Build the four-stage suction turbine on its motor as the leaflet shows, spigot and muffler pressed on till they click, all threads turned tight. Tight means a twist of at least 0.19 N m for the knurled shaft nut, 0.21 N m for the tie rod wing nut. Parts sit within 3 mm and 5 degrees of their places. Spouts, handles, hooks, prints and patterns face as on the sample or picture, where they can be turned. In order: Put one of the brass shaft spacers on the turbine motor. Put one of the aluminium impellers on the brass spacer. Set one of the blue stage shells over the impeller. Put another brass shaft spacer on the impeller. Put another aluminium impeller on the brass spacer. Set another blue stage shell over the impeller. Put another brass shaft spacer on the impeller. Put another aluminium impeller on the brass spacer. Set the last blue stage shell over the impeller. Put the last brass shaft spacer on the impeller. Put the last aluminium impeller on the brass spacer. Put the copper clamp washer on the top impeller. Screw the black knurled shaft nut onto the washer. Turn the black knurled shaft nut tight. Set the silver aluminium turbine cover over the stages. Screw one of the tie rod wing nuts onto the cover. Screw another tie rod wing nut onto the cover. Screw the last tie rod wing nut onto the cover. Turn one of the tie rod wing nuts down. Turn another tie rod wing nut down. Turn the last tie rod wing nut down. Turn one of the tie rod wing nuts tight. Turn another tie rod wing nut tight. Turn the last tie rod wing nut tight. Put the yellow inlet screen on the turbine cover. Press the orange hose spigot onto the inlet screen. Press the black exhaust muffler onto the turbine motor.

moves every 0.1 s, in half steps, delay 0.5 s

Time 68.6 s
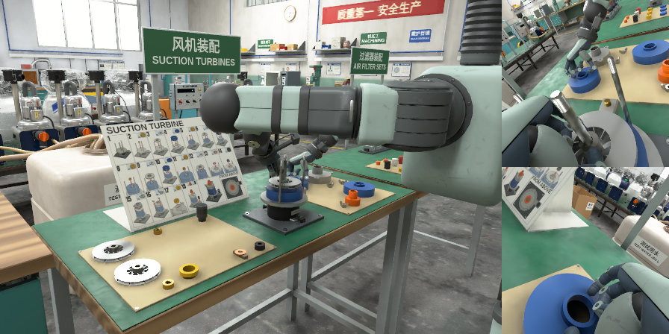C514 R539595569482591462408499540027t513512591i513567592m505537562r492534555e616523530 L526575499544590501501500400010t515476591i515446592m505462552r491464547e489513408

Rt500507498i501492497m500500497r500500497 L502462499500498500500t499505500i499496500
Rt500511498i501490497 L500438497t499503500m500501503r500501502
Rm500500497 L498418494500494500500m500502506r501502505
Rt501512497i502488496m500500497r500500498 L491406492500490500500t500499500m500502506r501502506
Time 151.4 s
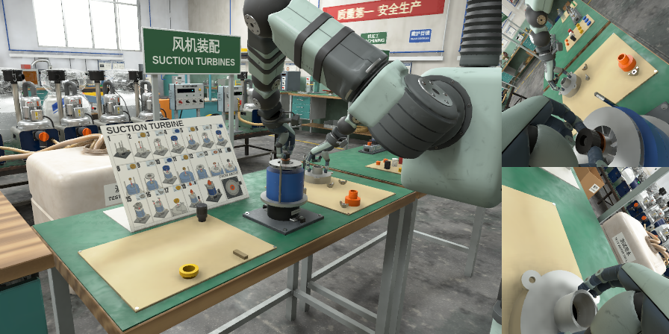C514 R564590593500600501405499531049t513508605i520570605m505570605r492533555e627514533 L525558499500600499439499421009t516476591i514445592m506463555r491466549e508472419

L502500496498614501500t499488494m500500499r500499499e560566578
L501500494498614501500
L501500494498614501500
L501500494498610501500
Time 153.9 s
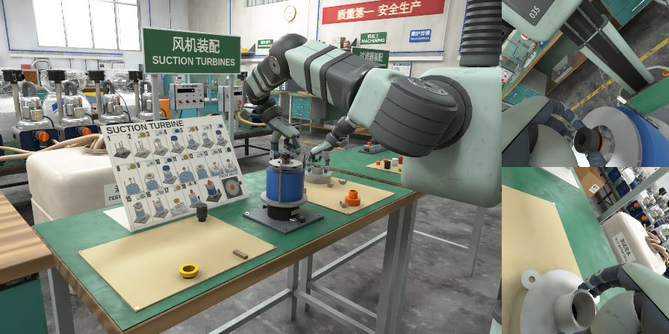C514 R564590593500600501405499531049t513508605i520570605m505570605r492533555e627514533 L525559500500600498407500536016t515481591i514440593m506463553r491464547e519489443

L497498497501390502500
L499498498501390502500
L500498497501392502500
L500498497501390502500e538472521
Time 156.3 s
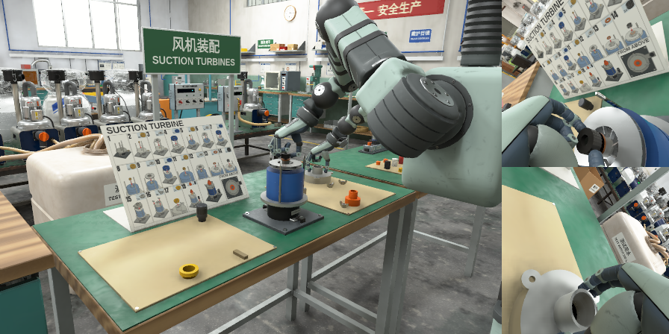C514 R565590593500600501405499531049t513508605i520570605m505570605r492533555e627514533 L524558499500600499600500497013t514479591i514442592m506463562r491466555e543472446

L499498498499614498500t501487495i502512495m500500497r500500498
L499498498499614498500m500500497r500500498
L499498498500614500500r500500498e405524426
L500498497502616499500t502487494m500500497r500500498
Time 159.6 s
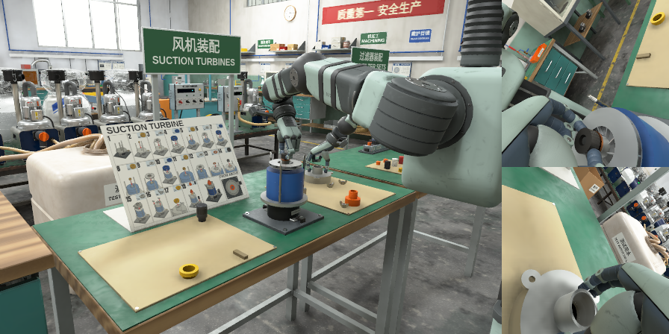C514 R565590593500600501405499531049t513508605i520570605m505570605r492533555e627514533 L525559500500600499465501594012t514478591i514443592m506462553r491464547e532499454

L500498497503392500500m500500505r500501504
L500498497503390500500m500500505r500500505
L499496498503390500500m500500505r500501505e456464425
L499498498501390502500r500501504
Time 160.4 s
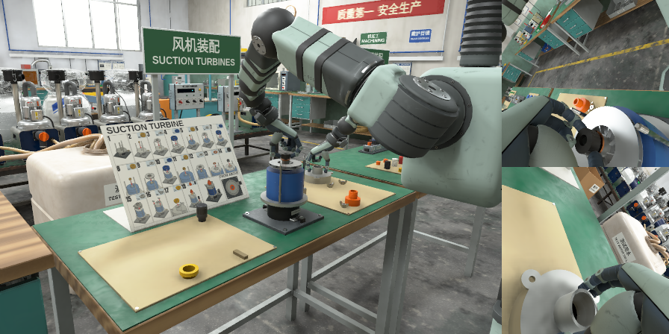C514 R565590593500600501405499531049t513508605i520570605m505570605r492533555e627514533 L525559500500600499405500468016t514480591i514441592m506462558r491465551e511480431

L499498498501390502500
L499498498500390500500
L500498497501390502500
L502498496501390502500
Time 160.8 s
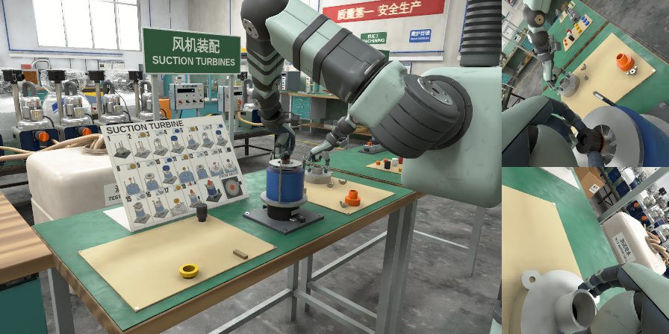C514 R565590593500600501405499531049t513508605i520570605m505570605r492533555e627514533 L525558499500600498455498411015t514480591i514441592m506463562r491466555e506473418

L502500496501388502500
L500500497503388500500e586524582
L500500497501390502500
L501500494500406500500
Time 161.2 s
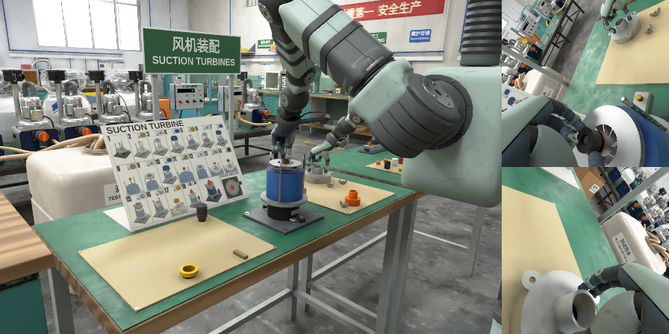C514 R564590593500600501405499531049t513508605i520570605m505570605r492533555e627514533 L524558499501600498531498405015t514480591i514441592m506463562r491466555e514467421

L502500496500426500500
L501500494500458500500
L501498494501484502500
hold
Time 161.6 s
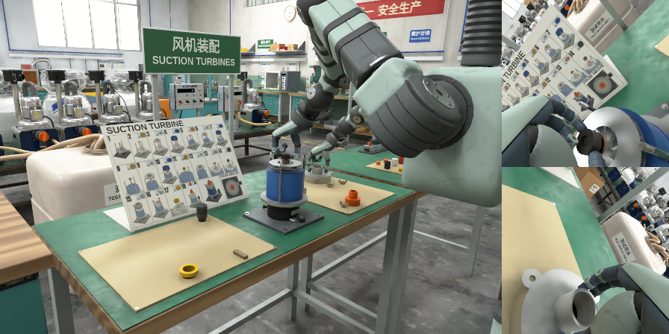C514 R565590593500600501405499531049t513508605i520570605m505570605r492533555e627514533 L524558499500600499589499455015t514480591i514441592m506463562r491466555e532466436

hold
L499500498500504500500t501498500i500502500
L499500498500508500500t501495500i500505500
L500500497500518500500
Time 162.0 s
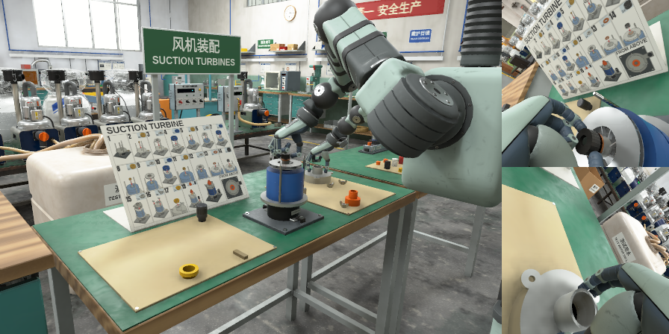C514 R565590593500600501405499531049t513508605i520570605m505570605r492533555e627514533 L525558499500600499600500497015t514480591i514441592m506463562r491466555e542473446

L499498496500536500500t500499499i500501499
L497498497499568498500t500495498i501505497m500500499r500500499
L497500497499596498500t500491496i502510495m500500497r500500498
L497500497502612499500t501488495i502511494e410476426
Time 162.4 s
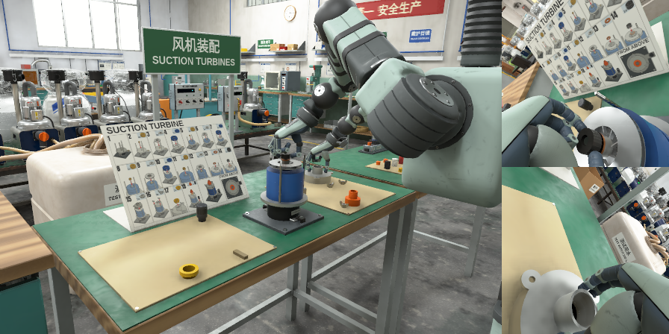C514 R565590593500600501405499531049t513508605i520570605m505570605r492533555e627514533 L524559499500600499600500496014t514480591i514442592m506463562r491466555e543473446

L499498498502614499500i502510495m500500497r500500498
L499498498499614498500t500487495i502512495m500500497r500500498
L500498500499614498500r500500498
L502498499500616500500m500500497r500500498
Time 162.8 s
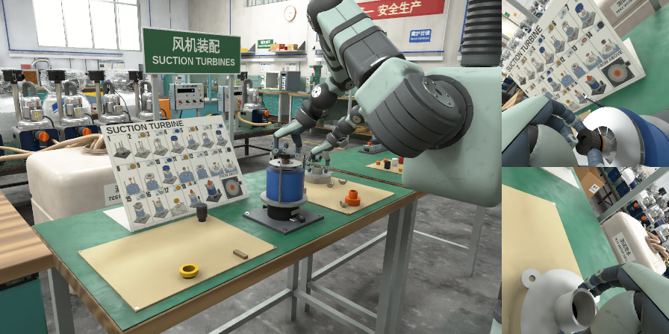C514 R565590593500600501405499531049t513508605i520570605m505570605r492533555e627514533 L524559499500600498592499461010t515477590i515445591m506463562r491466555e538469442

L502500499502616499500r500500498e435542463
L502500499502616499500
L502500499500616500500m500500498r500499498
L502500499500616500500
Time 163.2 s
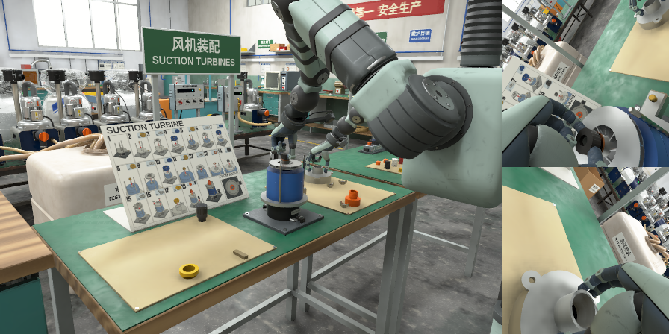C514 R564590593500600501405499531049t513508605i520570605m505570605r492533555e627514533 L525559499500600498536498407009t516477591i515445591m506463558r491466552e519465426

L502500499500614500500
L502500499500614500500m500499498r500499498
L502500499498614501500
L500500497498614501500
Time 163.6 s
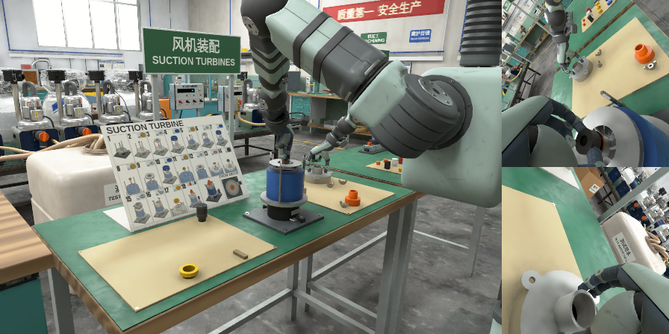C514 R564590593500600501405499531049t513508605i520570605m505570605r492533555e627514533 L525559499501600499456499410009t515476591i514445591m506463556r492466550e507472417

L502500496500614500500
L502500496500614500500
L502500496498614501500
L502500496498614501500e570562562
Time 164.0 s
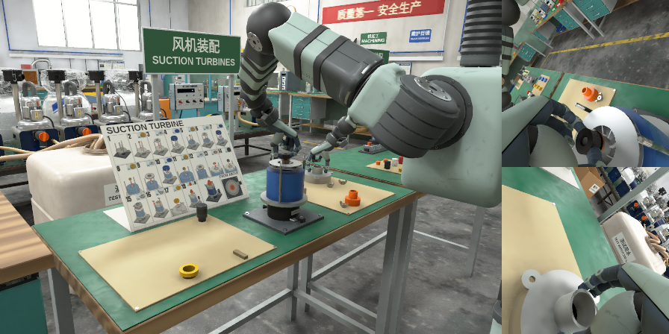C514 R565590593500600501405499531049t513508605i520570605m505570605r492533555e627514533 L525559500501600499404500471010t515476591i514445592m506463554r491464548e509479427

L501500494498612501500
L501500494500596500500
L501500494500574500500
L501500494500542500500
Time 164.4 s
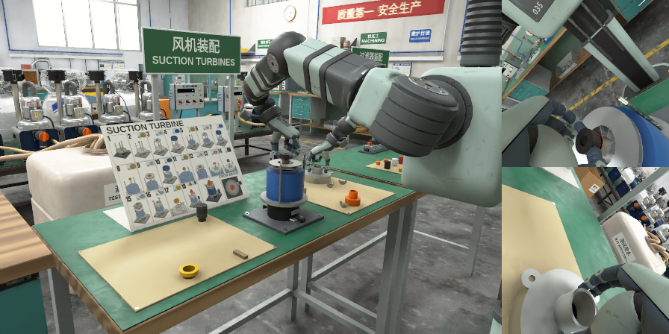C514 R565590593500600501405499531049t513508605i520570605m505570605r492533555e627514533 L525559500501600499413501550010t515476591i514445592m506462553r491464547e519489444

hold
L499500496501502502500
hold
hold
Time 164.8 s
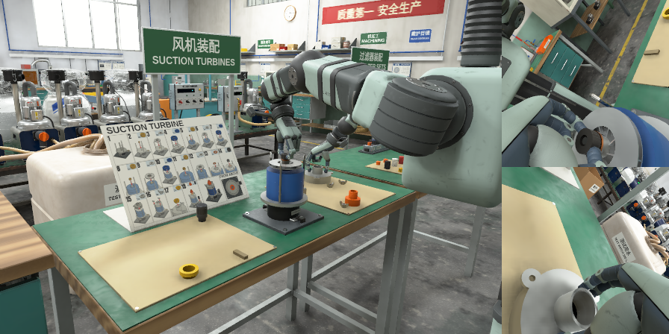C514 R565590593500600501405499531049t513508605i520570605m505570605r492533555e627514533 L525559499501600499469501595010t515476591i514445592m506462553r491464547e531498453

Lt500491496i502510496
Lt500497499i501504499
L499500496500496500500t500501500i500499500
L499500496500490500500
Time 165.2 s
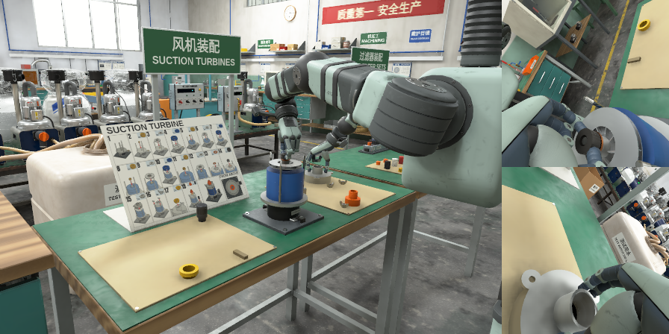C514 R565590593500600501405499531049t513508605i520570605m505570605r492533555e627514533 L525559499500600499482501598010t514476591i514445592m506462553r491464547e534498454

L502500496502462499500t500501500
L502500496503432500500t500501500i500499500
L501498494501408502500t500503500i500498500
L499498496500398500500t500503500
L500498497502392499500t500503500i500498500
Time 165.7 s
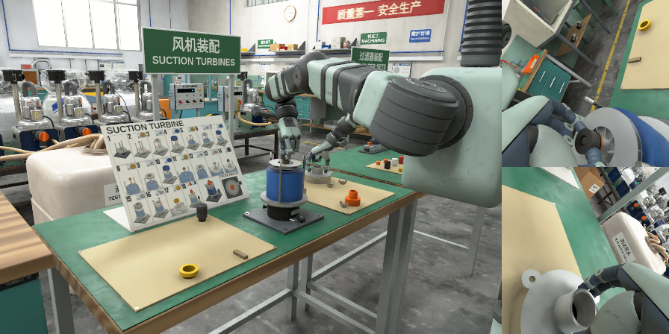C514 R565590593500600501405499531049t513508605i520570605m505570605r492533555e627514533 L525559499500600498480502598011t514477591i514444592m506462553r491464547e534498454

L500498497502390499500t500501500m500501503r500501502
L500496497501390502500i500500499m500500505r500502505
L499496496501392502500m500500505r500502506
L500498497503392500500m500500505r500501505
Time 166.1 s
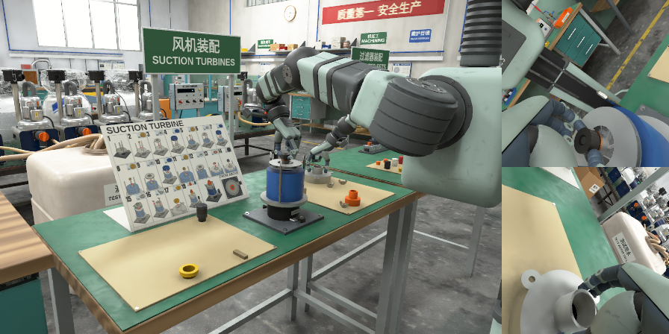C514 R564590593500600501405499531049t513508605i520570605m505570605r492533555e627514533 L525559499500600499435501576014t514479591i514442592m506462553r491464547e528496451

L499498498503392500500m500500504r500500504
L499498498503390500500m500501504e462472430
L499498498502390499500
L500498497500390500500
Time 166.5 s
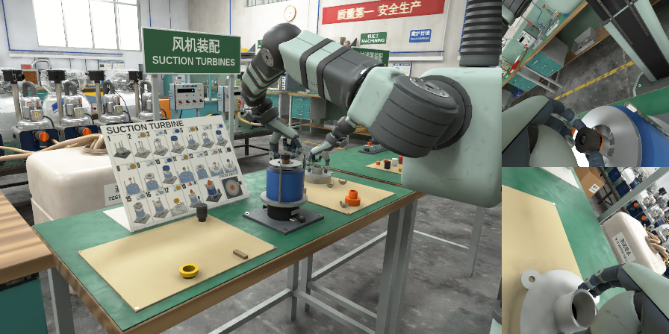C514 R564590593500600501405499531049t513508605i520570605m505570605r492533555e627514533 L525559500500600498400500507016t514481591i514441592m506463556r492466550e516486440

L500498497501390502500
L500498497501390502500
L500498497501390502500
L499498498501390502500e556474545
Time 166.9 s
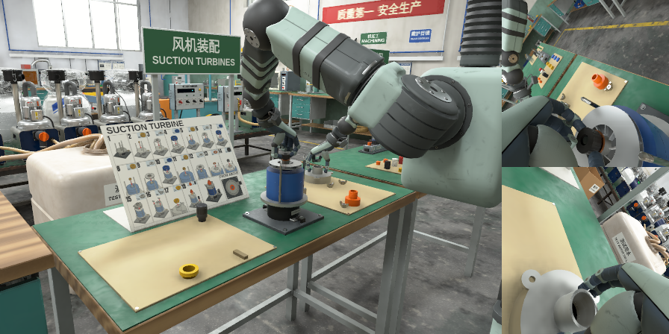C514 R565590593500600501405499531049t513508605i520570605m505570605r492533555e627514533 L525559500500600499424499435015t514480591i514441591m506463561r492466555e507477424

L502498499501390502500
L500498497501390502500
L500498497501388502500
L502500496501388502500
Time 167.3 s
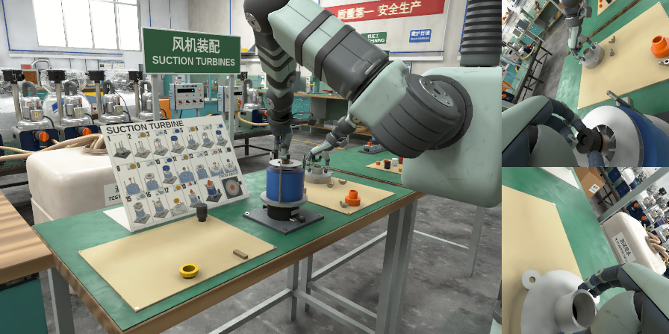C514 R565590593500600501405499531049t513508605i520570605m505570605r492533555e627514533 L525559499500600498493498400015t514480591i514441591m506464562r491466555e508470417

L502502496503390500500
L501502494503406500500
L501500494500426500500
L501498494500458500500
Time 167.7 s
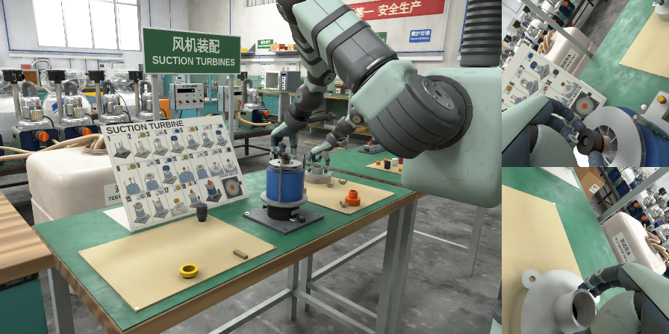C514 R565590593500600501405499531049t513508605i520570605m505570605r492533555e627514533 L524558499500600498565499424015t514480591i514441591m506464562r491466555e522465428

hold
L499498496500498500500
hold
L500500497
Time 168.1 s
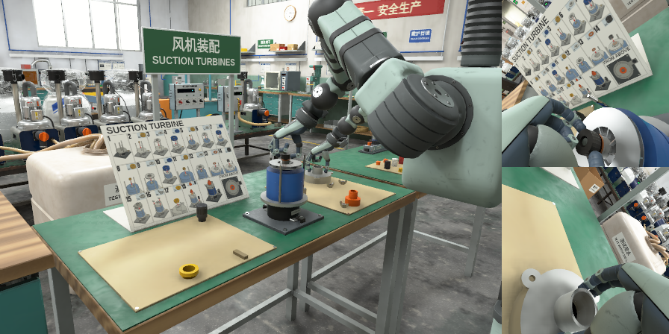C514 R565590593500600501405499531049t513508605i520570605m505570605r492533555e627514533 L524559499500600499599500485015t514480591i514441591m506464562r491466555e539470443

hold
hold
L500500497500502500500t500496500i500503501
L499500496500508500500t500495500i500504501
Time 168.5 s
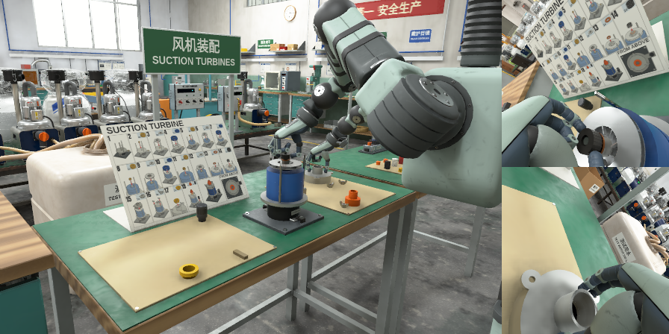C514 R565590593500600501405499531049t513508605i520570605m505570605r492533555e627514533 L524559499500600499600500498015t514480591i514441591m506464562r491466555e542473446

L499498496500520500500i500505501
L497498497500536500500t500500499i500501500
L497498497500568500500t500497498i501505497m500500499r500500499
L497498497500596500500t501491496i502509495m500500497r500500497e443458441
L497498497502610499500t501487495i503512494
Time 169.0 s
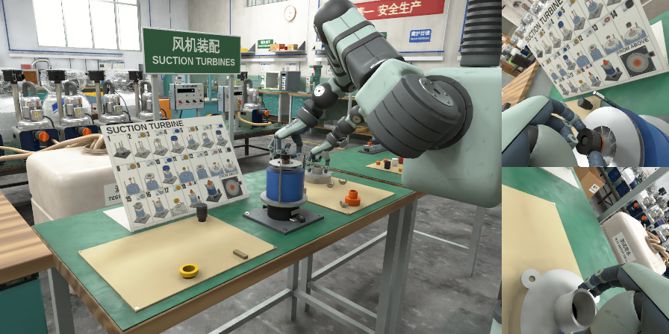C514 R565590593500600501405499531049t513508605i520570605m505570605r492533555e627514533 L525559499500600499600500497014t514480591i514442591m506464562r491466555e542473446

L497498497500614497500i502511495m500500497
L499498498499616498500t501486494i502512494m500500497r500500498
L500498500500616500500r500500498
L499498498502614499500m500500497r500500498
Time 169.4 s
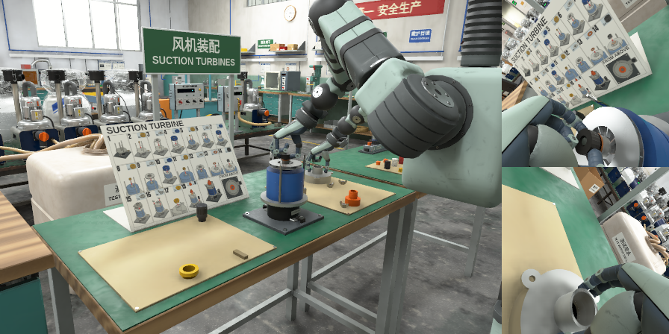C514 R565590593500600501405499531049t513508605i520570605m505570605r492533555e627514533 L524559499500600498595500470012t514478591i514444592m506464562r491466555e537469442

L500498500502616499500r500500498
L500498500500616500500
L500498500500616500500m500500498r500499498
L502498499502616499500
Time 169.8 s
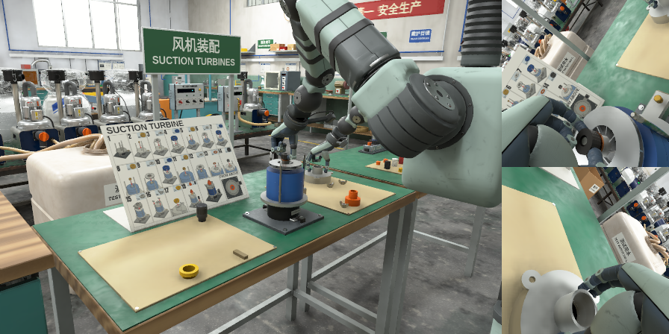C514 R564590593500600501405499531049t513508605i520570605m505570605r492533555e627514533 L525559499500600498545498411010t515477591i515445591m506464558r492466552e521464426

L502498499500616497500
L502498499499616498500m500499499r500499499
L500498497500616500500
L500498497500616500500
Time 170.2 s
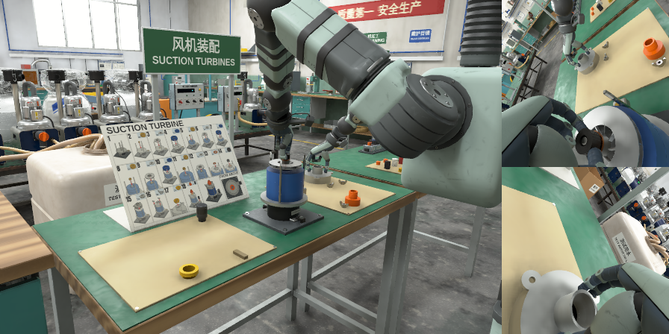C514 R564590593500600501405499531049t513508605i520570605m505570605r492533555e627514533 L525559499500600498466498406010t515477591i515445591m506464555r492466550e509470418

L500498497498614501500
L500498497498614501500
L502498496498614501500e563568570
L501498494498616501500
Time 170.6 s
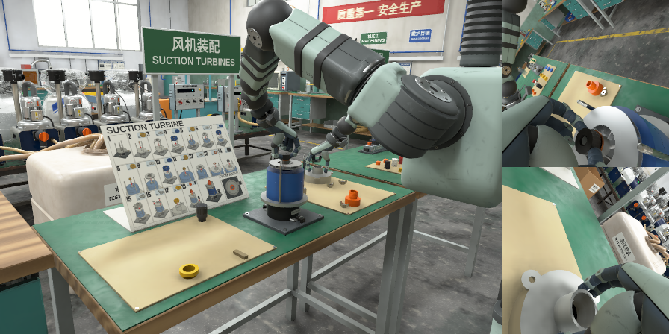C514 R564590593500600501405499531049t513508605i520570605m505570605r492533555e627514533 L525559500501600499408500461010t515477591i515445592m506463554r492465548e510478428

L501498494498612501500
L501498494498596501500
L501498494498576501500
L499498496500544500500
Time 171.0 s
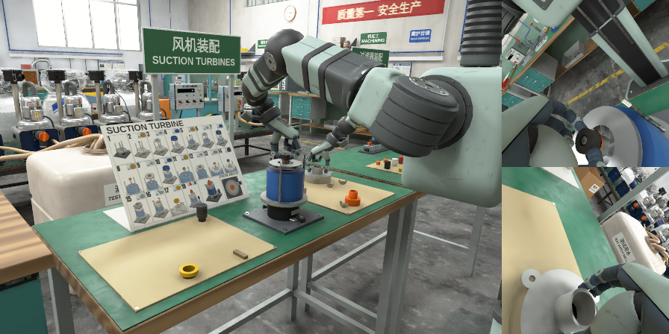C514 R565590593500600501405499531049t513508605i520570605m505570605r492533555e627514533 L525559500500600499409501540010t515477591i515444592m506463553r491464548e519490444

L499498496500516500500
hold
hold
Lt501493497i501507497
